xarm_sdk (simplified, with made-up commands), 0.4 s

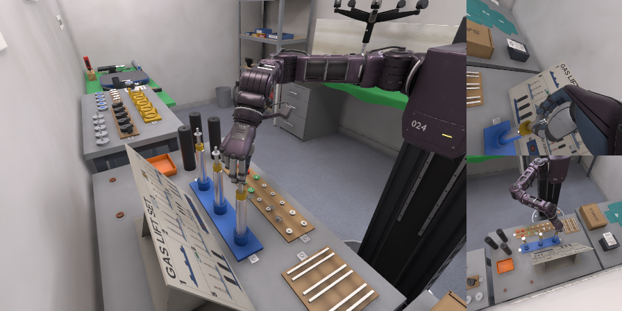R 573 -131 231, 3 0 -100, 78 62 3, 16, tips 12 23 105, 20 51 106, 6 53 106, -9 35 49, -18 34 45. Base. Camera 775 243 561, -37 -76 -54, -89 45 -2
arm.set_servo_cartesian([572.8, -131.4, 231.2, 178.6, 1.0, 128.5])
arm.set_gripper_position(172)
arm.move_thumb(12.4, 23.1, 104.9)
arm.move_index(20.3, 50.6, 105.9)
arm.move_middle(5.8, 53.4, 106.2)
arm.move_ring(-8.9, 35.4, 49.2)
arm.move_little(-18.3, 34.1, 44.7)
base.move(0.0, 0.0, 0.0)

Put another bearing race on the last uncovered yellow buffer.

arm.set_servo_cartesian([572.5, -132.3, 224.7, 178.5, 1.0, 128.4])
arm.set_gripper_position(248)
arm.move_thumb(12.6, 18.3, 104.8)
arm.move_index(20.1, 55.0, 105.9)
arm.move_middle(6.0, 58.1, 106.2)
arm.move_ring(-8.9, 35.4, 49.3)
arm.move_little(-18.3, 34.1, 44.8)
base.move(0.0, -0.2, 0.0)
